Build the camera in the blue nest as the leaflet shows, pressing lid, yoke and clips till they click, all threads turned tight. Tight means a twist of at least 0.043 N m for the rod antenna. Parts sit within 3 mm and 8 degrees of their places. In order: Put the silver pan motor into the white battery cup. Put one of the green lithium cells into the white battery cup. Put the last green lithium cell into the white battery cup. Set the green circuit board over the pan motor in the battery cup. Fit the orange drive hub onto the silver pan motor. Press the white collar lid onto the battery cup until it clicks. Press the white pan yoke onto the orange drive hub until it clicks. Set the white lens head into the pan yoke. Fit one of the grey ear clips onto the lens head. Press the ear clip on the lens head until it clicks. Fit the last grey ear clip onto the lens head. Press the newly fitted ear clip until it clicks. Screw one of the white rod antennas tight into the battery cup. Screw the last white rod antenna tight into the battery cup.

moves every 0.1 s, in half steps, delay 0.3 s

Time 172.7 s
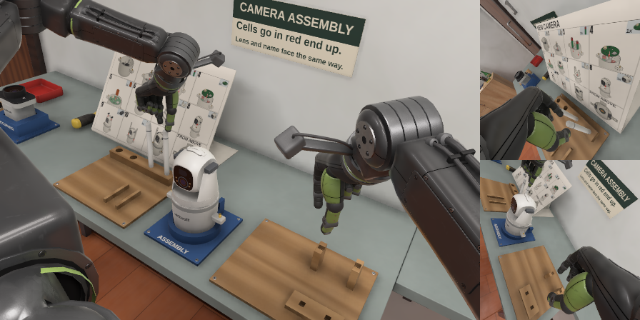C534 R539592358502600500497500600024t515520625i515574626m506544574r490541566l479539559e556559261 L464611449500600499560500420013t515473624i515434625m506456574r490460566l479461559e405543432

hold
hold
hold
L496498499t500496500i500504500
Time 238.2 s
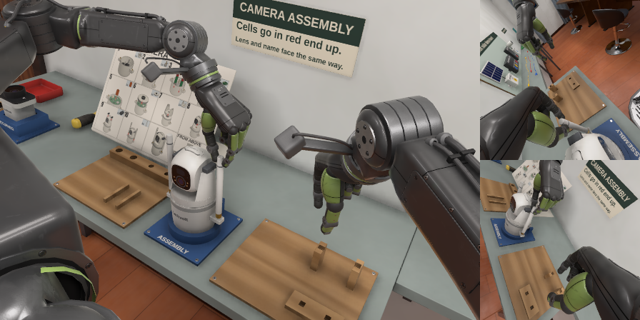C534 R539592358502600500497500600024t515520625i515574626m506544574r490541566l479539559e556559261 L500601401499600499425500566002t515466624i516443625m507455563r490457556l478459551e409554434

L496500499500612500500e602492464
L496498499500610500500
L496498499503610499500e591488454
L496498499503610499500e582460448
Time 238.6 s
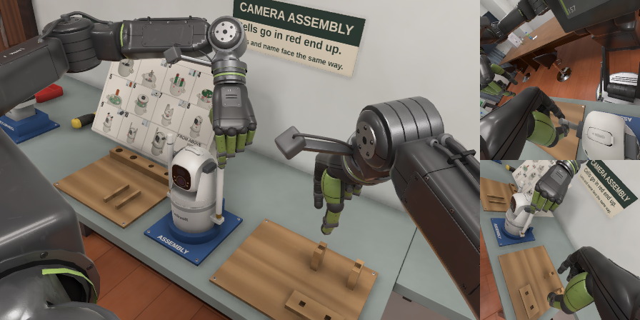C534 R539592358501600500497500600024t515520625i515574626m506544574r490541566l479539559e556559261 L500601401500600499495501600002t515466624i516443625m507455563r490457556l478459551e426561431

L496498500502588501500e559446454
L496496500500546500500
hold
hold
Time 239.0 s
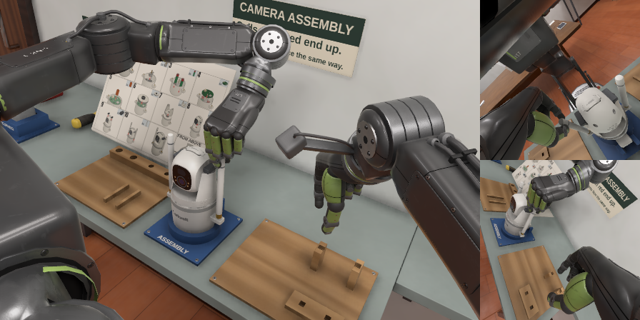C534 R539592358502600500497500600024t515520625i515574626m506544574r490541566l479539559e556558261 L500601400500600499569500573002t515466624i516443625m507455563r490457556l478459551e445556421

hold
hold
hold
Lt500490497i502510496
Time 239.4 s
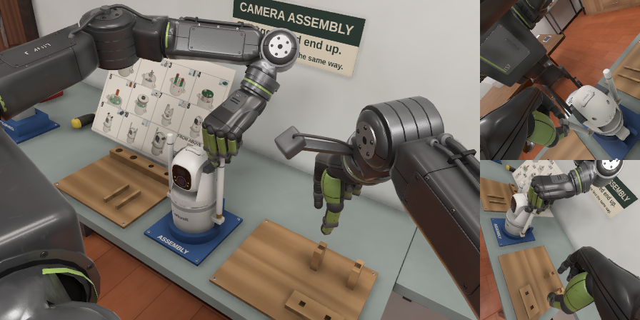C534 R539592358502600500497500600024t515520625i515574626m506544574r490541566l479539559e556559261 L500601401500600499577501564002t515466624i516443625m507455563r490457556l478459551e448552418

Lt500496499i501504499
L496498500t500501500i500499500
L496498500500494500500t500503500i499497500
L497498501500456500500t500505500i499495500
L497498501500414500500e448500534
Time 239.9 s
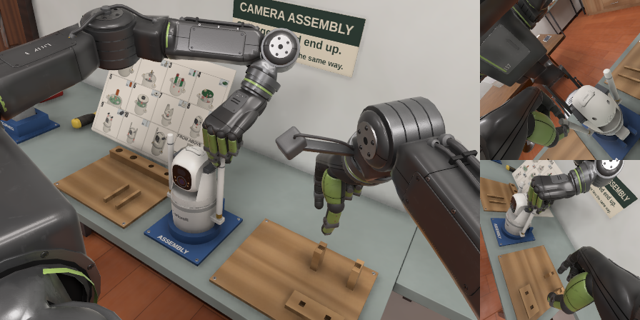C534 R539592357501600500497500600024t515520625i515574626m506544574r490541566l479539559e556559261 L500601400500600499577500564002t515466624i516443625m507455563r490457556l478459551e448552418

L496498500500394500500t500502500i499496500m500500502r500501502l500501501
L496498500500390500500m500502504r500502504l500501503e412494543
L496498500498390499500i500498500m500501507r500503505l500501503
L496498499498388499500m500500504r500501506l501501506e400486532
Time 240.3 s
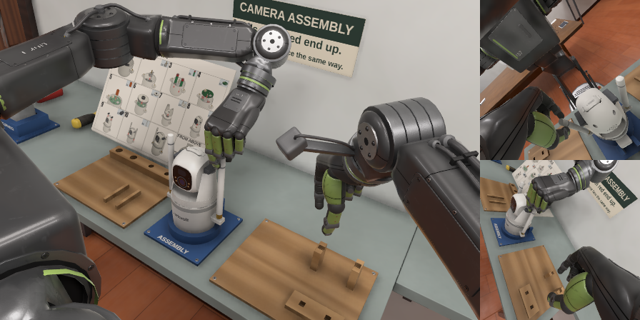C534 R539592357501600500497500600024t515520625i515574626m506544574r490541566l479539559e556559261 L500601400500600500553500585009t515470624i515438625m507455563r490457556l478459551e443553422

L498498499500388500500m500500503l500500504
L498496499501390498500m500500502r500500504l500500503e417462509
L499498497499400497500l500500502
L499498497499410497500m500500502r500500502e451440488
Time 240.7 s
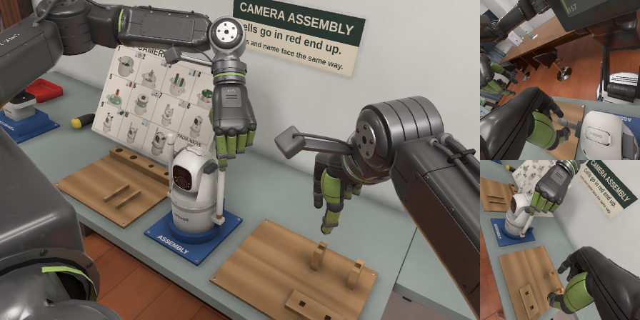C534 R539592358502600500497500600024t515520625i515574626m506544574r490541566l479539559e556559261 L500601401500600500474500596010t515471624i515435626m507457569r490460561l478460555e423551430

L499498497498420499500m499500502r500500502e473422475
L499498497498430499500m499500502l501500501
L499498497500436500500m500500502e507412455
L498498499500438500500m500500502
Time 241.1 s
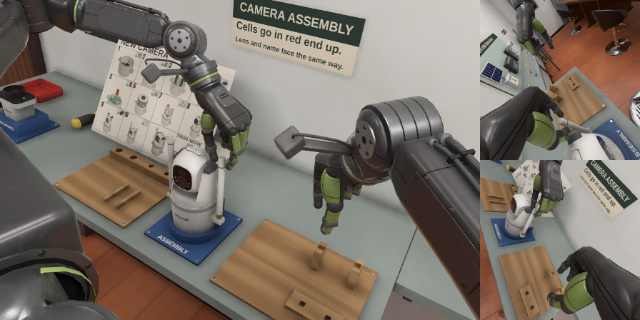C534 R539592358502600500497500600024t515520625i515574626m506544574r490541566l479539559e556559261 L500601401500600500415500552010t515471624i515435626m507457571r490460565l478460558e408540430

L498498499500440500500l500501501e524428449
L498498499500442500500e523464473
L498498499500442500500e519496496
L499498502498440499500e522516509
